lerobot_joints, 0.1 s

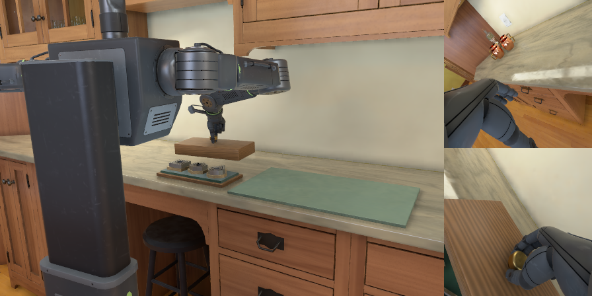R joints 86 21 -101 91 51 -57 66, 574 14 124, 1 0 -100, 94 34 1, 17, tips 13 25 104, 20 55 105, 6 54 105, -9 36 47, -18 35 42. L joints 90 130 -93 132 58 -63 55, 269 541 200, 0 0 -100, -71 -70 0, 81, tips 13 10 103, 18 -89 104, 3 -90 105, -11 -90 102, -24 -88 86. Torso joints 843. Base. Camera -660 -617 403, 88 42 -22, 43 -90 -3
{"right_j1.pos": 86.0, "right_j2.pos": 20.7, "right_j3.pos": -101.4, "right_j4.pos": 91.4, "right_j5.pos": 51.1, "right_j6.pos": -57.3, "right_j7.pos": 65.7, "right_grip.pos": 21, "right_thumb_x.pos": 12.7, "right_thumb_y.pos": 25.0, "right_thumb_z.pos": 103.9, "right_index_x.pos": 19.9, "right_index_y.pos": 55.3, "right_index_z.pos": 104.9, "right_middle_x.pos": 5.5, "right_middle_y.pos": 53.7, "right_middle_z.pos": 104.6, "right_ring_x.pos": -8.6, "right_ring_y.pos": 35.8, "right_ring_z.pos": 46.8, "right_little_x.pos": -18.2, "right_little_y.pos": 35.0, "right_little_z.pos": 42.4, "left_j1.pos": 89.9, "left_j2.pos": 129.8, "left_j3.pos": -93.2, "left_j4.pos": 132.2, "left_j5.pos": 58.4, "left_j6.pos": -63.4, "left_j7.pos": 55.1, "left_grip.pos": 100, "left_thumb_x.pos": 12.7, "left_thumb_y.pos": 10.4, "left_thumb_z.pos": 103.3, "left_index_x.pos": 17.7, "left_index_y.pos": -89.0, "left_index_z.pos": 104.3, "left_middle_x.pos": 3.3, "left_middle_y.pos": -89.5, "left_middle_z.pos": 105.3, "left_ring_x.pos": -10.5, "left_ring_y.pos": -90.1, "left_ring_z.pos": 102.1, "left_little_x.pos": -23.6, "left_little_y.pos": -87.9, "left_little_z.pos": 85.7, "t1.pos": 843.1, "forward.pos": 0.0, "left.pos": 0.0, "turn_left.pos": 0.0}

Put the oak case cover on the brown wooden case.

{"right_j1.pos": 86.3, "right_j2.pos": 22.8, "right_j3.pos": -102.2, "right_j4.pos": 105.8, "right_j5.pos": 46.2, "right_j6.pos": -64.9, "right_j7.pos": 76.4, "right_grip.pos": 3, "right_thumb_x.pos": 15.5, "right_thumb_y.pos": 35.0, "right_thumb_z.pos": 101.8, "right_index_x.pos": 19.0, "right_index_y.pos": 48.9, "right_index_z.pos": 103.2, "right_middle_x.pos": 5.5, "right_middle_y.pos": 49.8, "right_middle_z.pos": 103.6, "right_ring_x.pos": -8.7, "right_ring_y.pos": 35.8, "right_ring_z.pos": 46.5, "right_little_x.pos": -17.9, "right_little_y.pos": 35.0, "right_little_z.pos": 42.4, "left_j1.pos": 89.9, "left_j2.pos": 129.8, "left_j3.pos": -92.7, "left_j4.pos": 132.3, "left_j5.pos": 58.8, "left_j6.pos": -63.8, "left_j7.pos": 54.9, "left_grip.pos": 100, "left_thumb_x.pos": 12.7, "left_thumb_y.pos": 10.4, "left_thumb_z.pos": 103.3, "left_index_x.pos": 17.7, "left_index_y.pos": -89.0, "left_index_z.pos": 104.3, "left_middle_x.pos": 3.3, "left_middle_y.pos": -89.5, "left_middle_z.pos": 105.3, "left_ring_x.pos": -10.5, "left_ring_y.pos": -90.1, "left_ring_z.pos": 102.1, "left_little_x.pos": -23.6, "left_little_y.pos": -87.9, "left_little_z.pos": 85.7, "t1.pos": 840.6, "forward.pos": -0.1, "left.pos": 0.0, "turn_left.pos": 0.0}
